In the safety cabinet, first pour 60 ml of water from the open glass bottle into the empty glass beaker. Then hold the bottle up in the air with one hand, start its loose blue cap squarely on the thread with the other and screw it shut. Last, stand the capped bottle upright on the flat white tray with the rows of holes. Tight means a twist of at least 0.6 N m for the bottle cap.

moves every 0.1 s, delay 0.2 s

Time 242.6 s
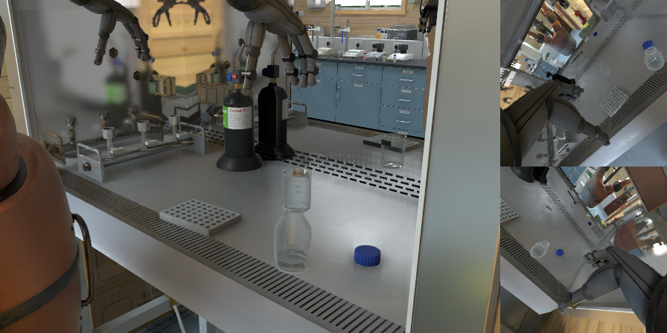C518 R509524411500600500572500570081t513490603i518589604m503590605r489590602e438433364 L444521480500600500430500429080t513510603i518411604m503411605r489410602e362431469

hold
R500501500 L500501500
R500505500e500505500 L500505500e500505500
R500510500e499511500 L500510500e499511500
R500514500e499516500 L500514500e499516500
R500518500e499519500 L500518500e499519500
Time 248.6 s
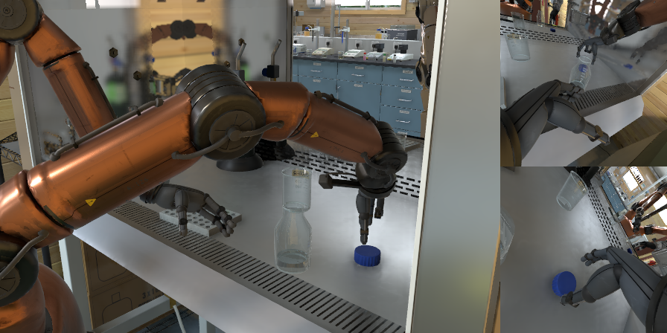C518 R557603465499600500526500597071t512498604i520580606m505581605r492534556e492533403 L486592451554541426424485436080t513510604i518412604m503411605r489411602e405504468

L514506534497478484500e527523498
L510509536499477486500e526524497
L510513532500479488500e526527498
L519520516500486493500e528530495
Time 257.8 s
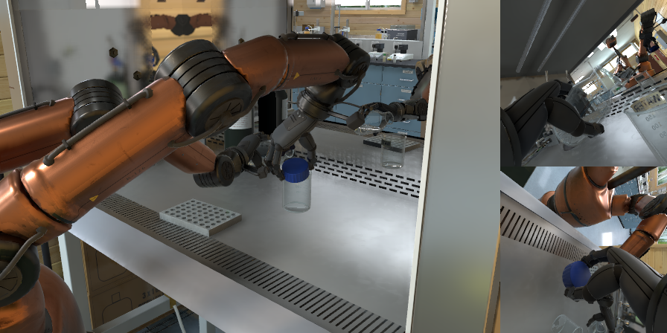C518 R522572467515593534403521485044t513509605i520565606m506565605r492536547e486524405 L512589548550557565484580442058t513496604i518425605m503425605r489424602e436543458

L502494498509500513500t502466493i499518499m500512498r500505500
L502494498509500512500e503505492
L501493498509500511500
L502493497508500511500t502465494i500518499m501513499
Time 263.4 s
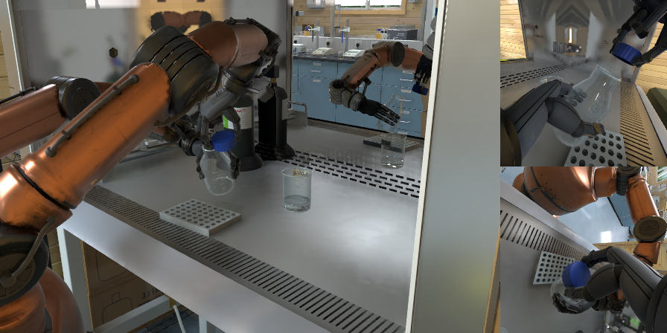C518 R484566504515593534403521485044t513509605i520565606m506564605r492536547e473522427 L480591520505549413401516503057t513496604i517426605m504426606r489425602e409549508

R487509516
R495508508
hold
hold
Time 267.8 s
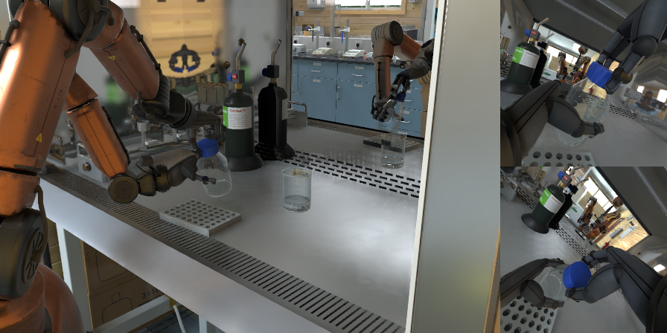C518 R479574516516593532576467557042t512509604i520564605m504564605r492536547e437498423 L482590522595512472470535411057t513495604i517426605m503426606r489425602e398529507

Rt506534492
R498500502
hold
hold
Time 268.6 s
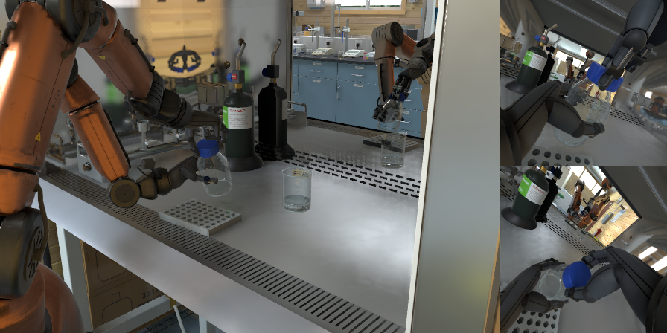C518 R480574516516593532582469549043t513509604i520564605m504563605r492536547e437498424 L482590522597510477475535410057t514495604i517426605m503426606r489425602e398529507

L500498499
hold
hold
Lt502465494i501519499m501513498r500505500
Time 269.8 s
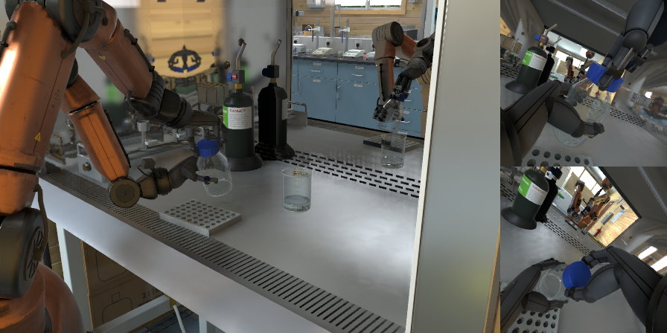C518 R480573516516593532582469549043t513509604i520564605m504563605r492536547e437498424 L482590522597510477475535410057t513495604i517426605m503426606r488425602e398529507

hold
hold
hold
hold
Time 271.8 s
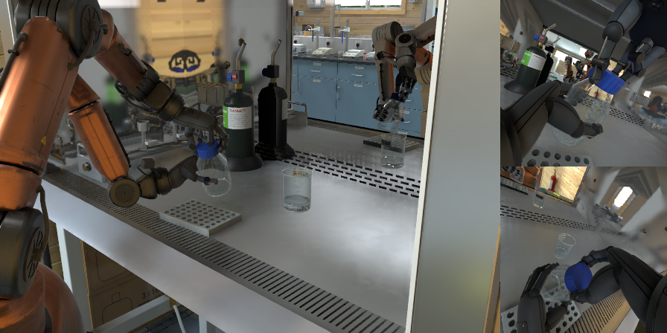C518 R480574515517593532597490477042t504510603i520563605m506565605r492536547e434506436 L482590522596510476474535410054t511494604i518427605m503427606r489425602e398529507

R499500502t521534491
hold
Rt522535491i496482496 Lt507467494
hold
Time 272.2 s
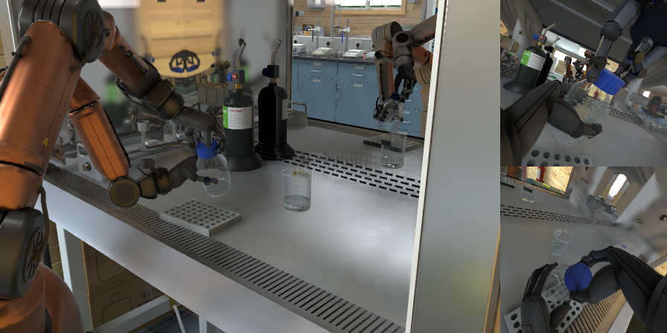C518 R479574515517593532596492472041t505510604i521563605m506564605r492536547e434506436 L482590522596510475473535410054t511494604i518427605m503427606r489425602e398529507

Rt522535490i496482495
hold
hold
hold
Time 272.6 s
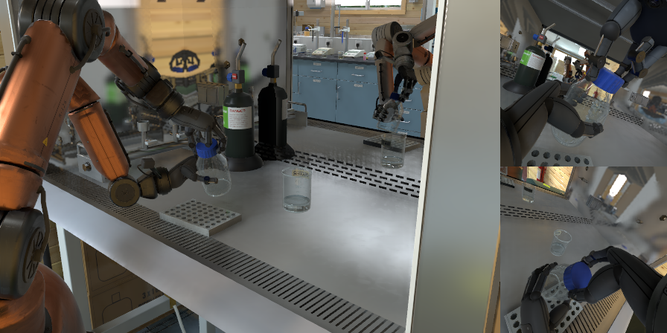C518 R479574515517593531596492472042t507510604i519563605m506564605r492536547e434506436 L482590522596510475473535410054t513494604i518426605m503427606r489425602e398529507

hold
hold
hold
hold
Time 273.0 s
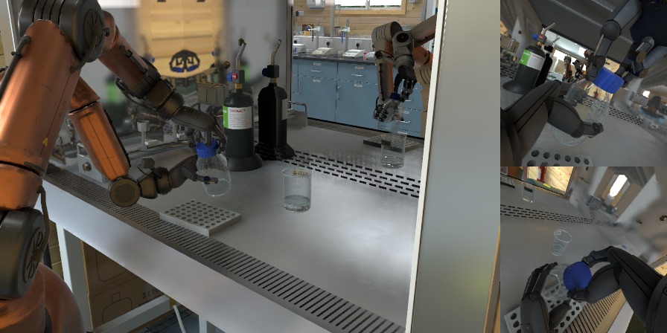C518 R479574515517593531596492472042t508509604i519563605m506564605r492536547e434506436 L482590522596510475473535410054t513494604i518426605m503427606r489425602e398529507

hold
hold
hold
hold
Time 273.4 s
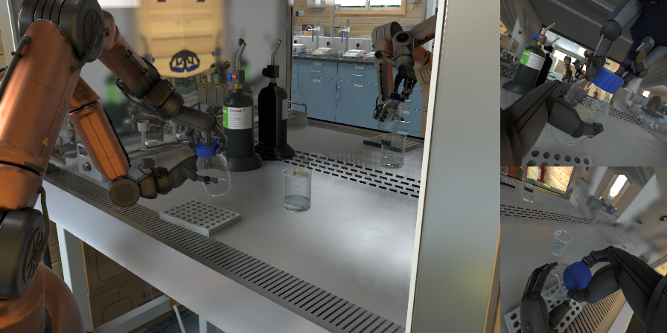C518 R479574515517593531596492472042t508509604i519563605m506564605r492536547e434506436 L482590522596510475473535410054t513494604i518426605m503427606r489425602e398529507

hold
R500500502502509503500 Lt506466494i499518499
R500500502503516505500
R500501503503513504500
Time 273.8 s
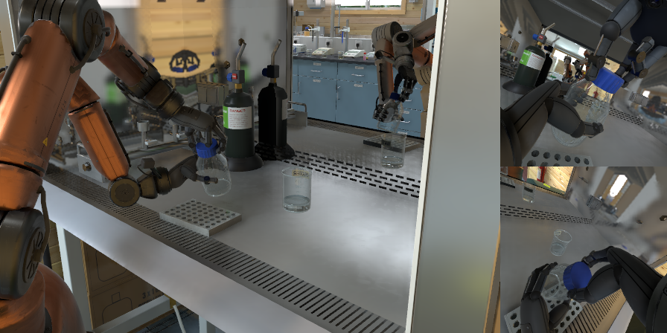C518 R479574515517593531595493471042t508509604i519563605m506564605r492536547e434507437 L482590522596510475473535410054t513494604i518426605m503427606r489425602e398529507

hold
R500501502501503501500
hold
hold
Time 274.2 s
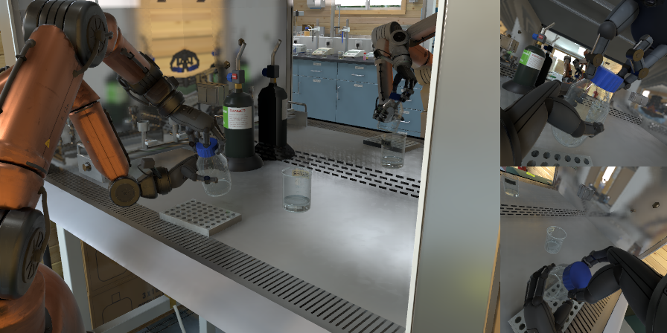C518 R479574515517593532591497459041t507510604i519563605m506563605r492536547e434508439 L482590522596510474472535411054t514494604i516426605m503427606r488425602e398529507

hold
hold
hold
hold
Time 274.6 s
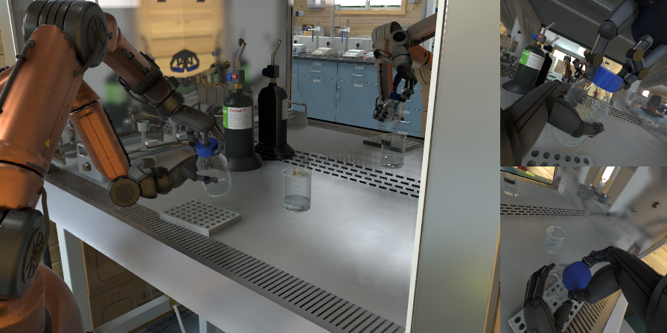C518 R479574515517593531591497459041t507510604i519563605m506563605r492536547e434508439 L482590522596510474472535411054t514494604i516426605m503427606r488425602e398529507

Rm498485495
hold
hold
hold
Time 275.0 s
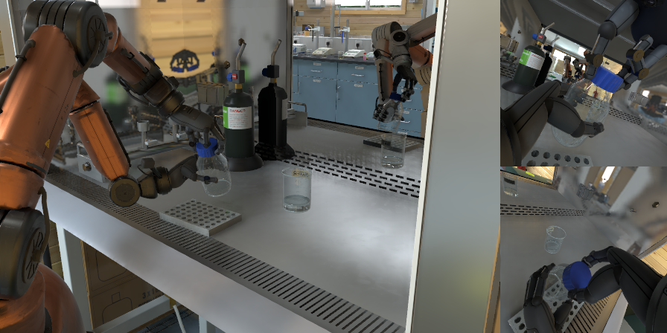C518 R479574515517593531591497459041t507510604i519563605m506563605r492536547e434508439 L482590522596510474472535411054t514494604i516426605m503427606r488425602e398529507

hold
hold
hold
Lt504466494
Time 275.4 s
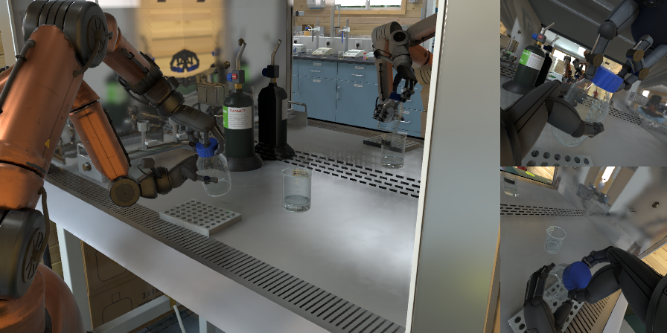C518 R479574515517593531591497459041t507510604i519563605m505563605r492536547e434508439 L482590522596510474472535411054t514494604i516426605m503427606r488425602e398529507

hold
hold
hold
hold
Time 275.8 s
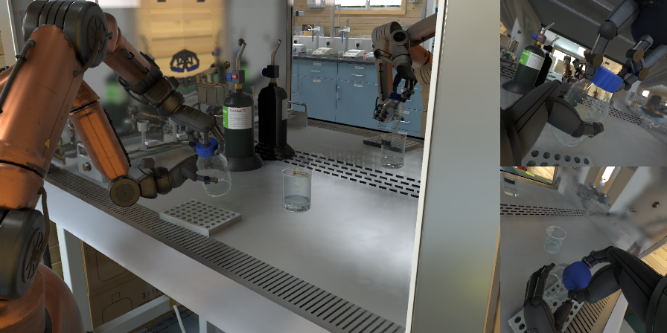C518 R479574515517593531591497459041t507510604i519563605m505563605r492536547e434508439 L482590522596510474472535411054t513494604i516426605m503427606r488425602e398529507

hold
hold
hold
hold
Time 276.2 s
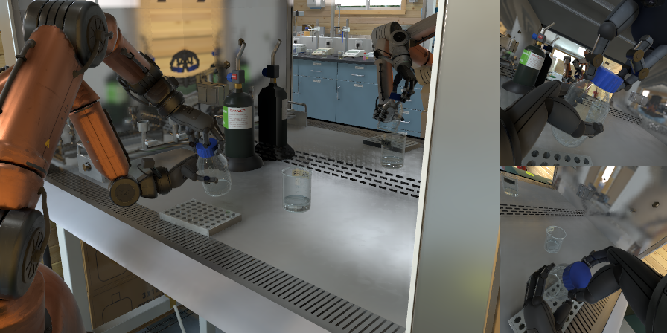C518 R479574515517593531591497459041t507510604i519563605m505563605r492536547e434508439 L482590522596510474472535411054t513494604i516426605m503427606r488425602e398529507

hold
hold
hold
R500500503500495499500t512524496i498488498m499490497
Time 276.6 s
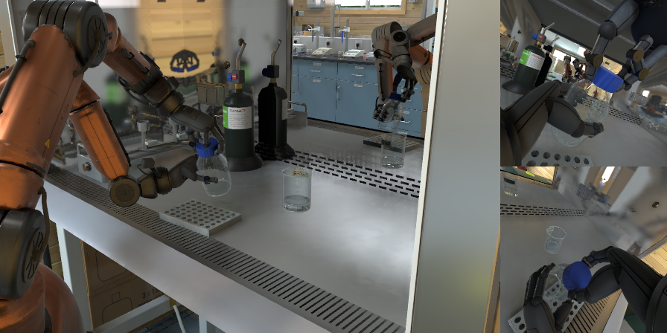C518 R479574515517593531591497459041t507510604i519563605m505563605r492536547e434508439 L482590522596510474472535411054t513494604i516426605m503427606r488425602e398529507

R500500503499489497500t504506500i500497500m500498500
R500500503498488496500t500498500i500501500m500501500
R500500503498488496500t500497500i500503500m500504500
R500500503499490497500t501495500i500507500m500507500r500500501 Lt502466494i501518499
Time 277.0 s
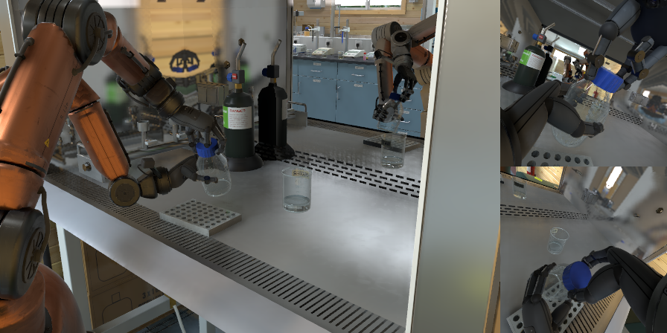C518 R479574515517593532595494469043t507508604i519564606m505563605r492536547e435506436 L482590522596510475473535410054t514494604i516426605m503427606r488426602e398529507

R500499502500492497500t503485499i500520499m500519500r500499504e496497497
R499499501500494498500t504488500i500517500r500499504
R498497501499495498500t504493500i500510499m500511500r500499505
R499491498t503500501r500499504
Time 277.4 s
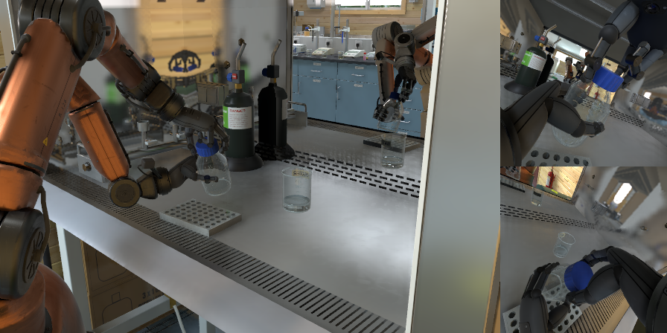C518 R480574516517593532598488482068t509498604i519578606m505577605r492535549e434505435 L482590522597509477475535410054t514494604i517427605m503427606r489426602e398529506

R497486493r500499504 L499501499499500501500
R492482482 L492504497494504504500
R486483470 L483507494488508508500
R482489461 L476502490484510510500
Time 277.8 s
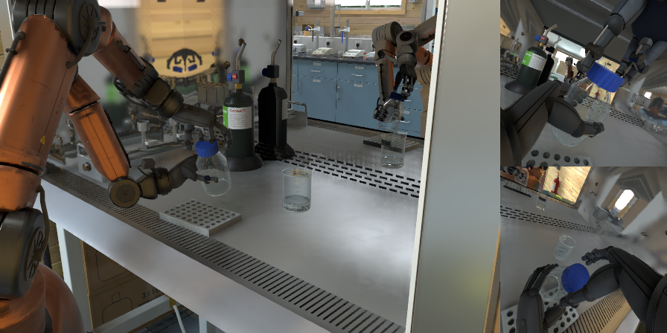C518 R479570514517593531598487485076t512495605i519583605m505583605r492534555e433501430 L482590521596510476474533409054t514494604i517427605m503427606r489426602e397528507

R483495460 L476498487483511511500
R490499474500500500500 L487505490487509509500e487487497
R497500491 L500513494492506506500
L505511498496503503500
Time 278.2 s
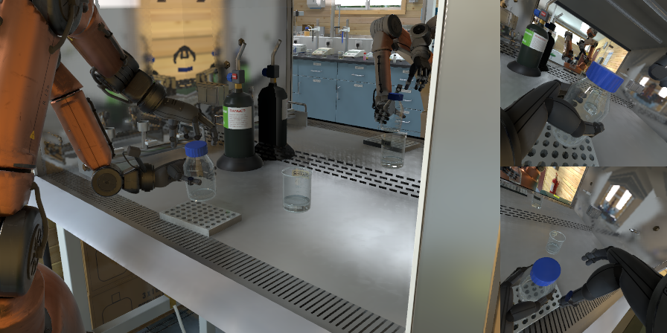C518 R471566498517593532598487486076t513495605i519583605m505583605r492534555e432494417 L472592517590517459457507410054t514494604i517427605m503427606r489426602e388521506

L502504500t500466494r501505500
hold
hold
hold
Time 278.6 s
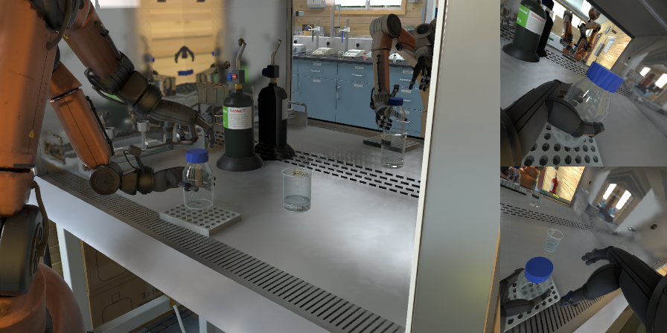C518 R471566498517593532598487486076t513495605i519583605m505583605r492534555e432494417 L473596516587518454454501411054t513494604i517427605m503427606r489425602e389522507

hold
hold
hold
hold
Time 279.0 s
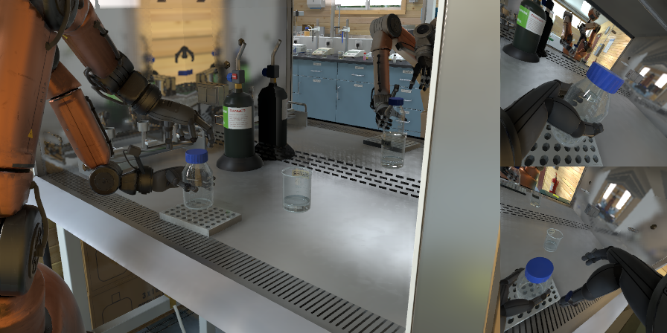C518 R471566498517593532598487486076t513495605i519583605m505583605r492534555e432494417 L473596516587518454454501411054t513494604i517427605m503427606r489425602e389522507

hold
hold
Lt503466494m501512497
hold
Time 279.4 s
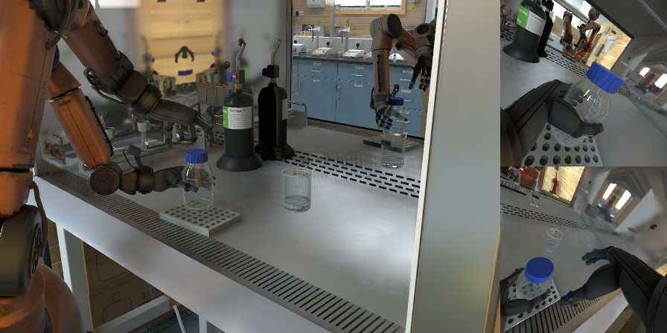C518 R471566498517593532598487486076t513495605i519583605m505583605r492534555e432494417 L473596516587518454454501411054t513494604i517427605m503427606r489425602e389522507

hold
hold
hold
hold
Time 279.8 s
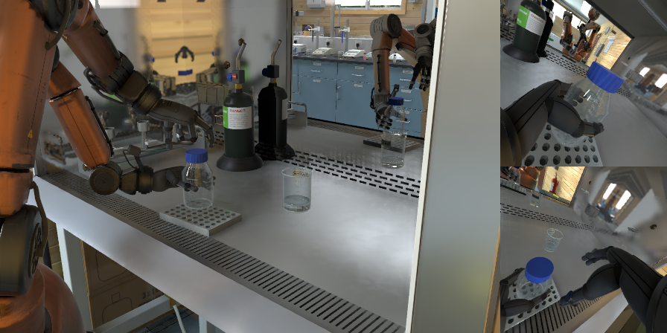C518 R471566498517593532598487486076t513495605i519583605m505583605r492534555e432494417 L473596516587518454454501411054t513494604i518427605m504427605r489425602e389522507

hold
hold
hold
hold
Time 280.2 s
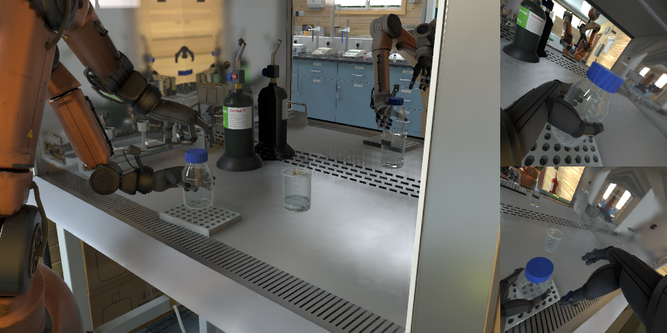C518 R471566498517593532598487486076t513495605i519583605m505583605r492534555e432494417 L473596516587518454454501411054t513494604i518427605m504427605r489425602e389522507

hold
L502508498497501498500
L504516497496502497500
L504515498497501498500
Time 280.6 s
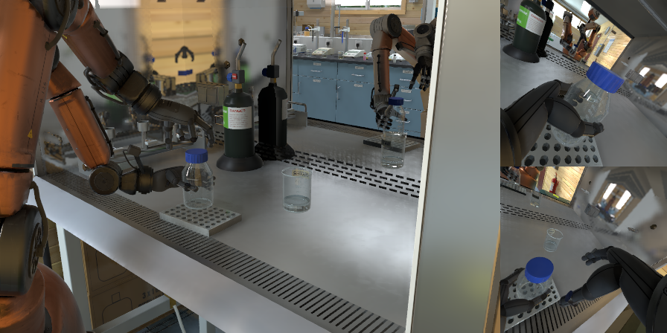C518 R471566497517593532598487486076t513495605i519583605m505583605r492534555e432494417 L474596516587517454453501412054t513494604i518427605m504427605r489425602e390524508

L501510499
L499505499
hold
hold
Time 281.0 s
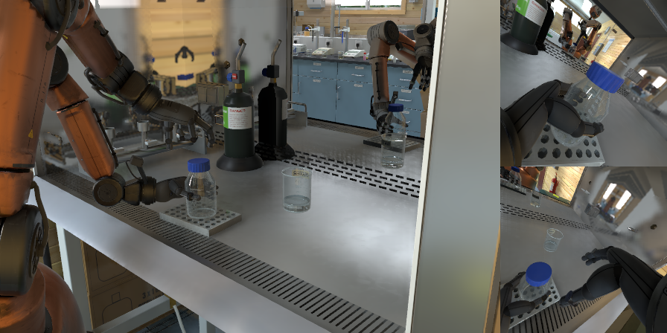C518 R471566497517593532598487486076t513495605i519583605m505583605r492534555e432494417 L475601515587513452452499412054t513494604i518427605m504427605r489425602e392529510

hold
L499500501t501482499i499509500m500506499r500502500
Lt499500500i500500501m500500501r500500501
L498500501t500502500i500498500m500498500r500498500
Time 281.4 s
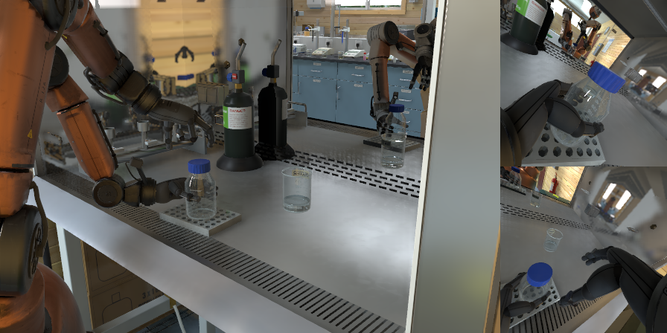C518 R471566497517593532598487486076t513495605i519583605m505583605r492534555e432494417 L475602515587513452452499412054t514494604i518427605m504427605r490425602e392529510

Lt500504500i500497500m500496500r500496500
L498500501t500510500i500492500m500490500r500492499
Lt500516498i499486498m500485499r500490500
L499499500i499490498m500489499
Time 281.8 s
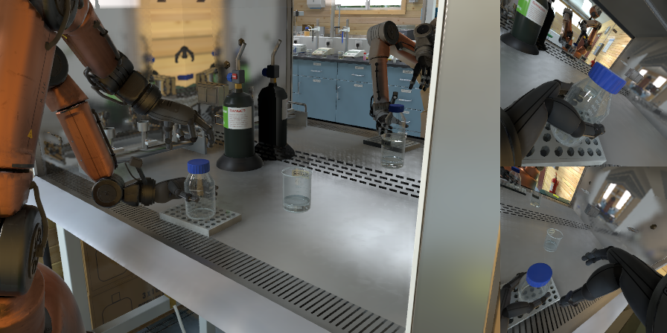C518 R471566497517593532598487486076t513495605i519583605m505583605r492534555e432494417 L474602515587513452452498412063t514498604i518422605m504423605r489422602e392529510

L499499500t499506499i499495499r500495500
L498499500t499500500i500499500m499498500r500496500
L498500501
L494499503
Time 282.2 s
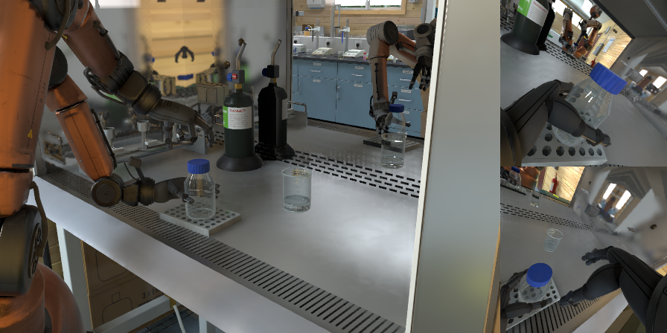C518 R471566497517593532598487486076t513495605i519583605m505583605r492534555e432494417 L474602515587513452452498412080t513513602i517410604m504411605r489412602e391529510

L489499506
L483498509
L477497512
L471495515
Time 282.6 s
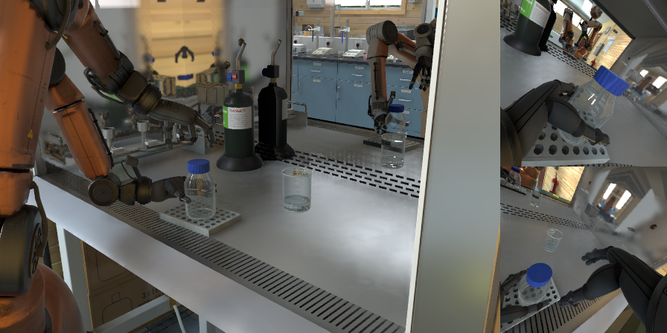C518 R471566497517593532598487486076t513495605i519583605m505583605r492534555e432494417 L470601517587513453452498412080t512511603i518410604m503410605r489410602e388528511

L468492516e480491501
L467488517e479488498
L469485516
L474484513
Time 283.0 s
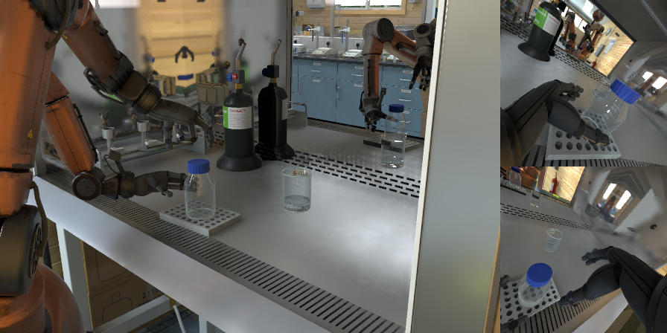C518 R471566498517593532598487486076t513495605i519583605m505583605r492534555e432494417 L457599524587513453452498412080t512511603i518410604m503410605r489410602e379524512

L480485510
L490491506
L497497502
hold
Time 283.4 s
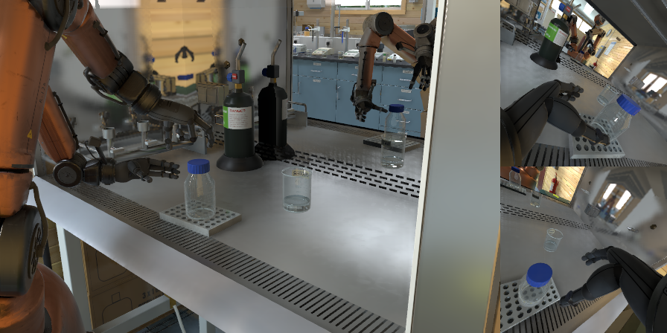C518 R471566497517593532598487486076t513495605i519583605m505583605r492534555e432494417 L447592530587513452452498412080t512511603i518410604m503410605r489410602e372519510

hold
hold
hold
hold
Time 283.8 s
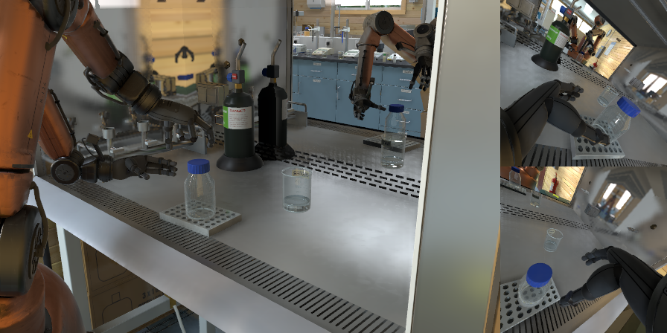C518 R471566497517593532598487486076t513495605i519583605m505583605r492534555e432494417 L447592530587513452452498412080t512511603i518410604m503410605r489410602e372519510

hold
hold
hold
hold
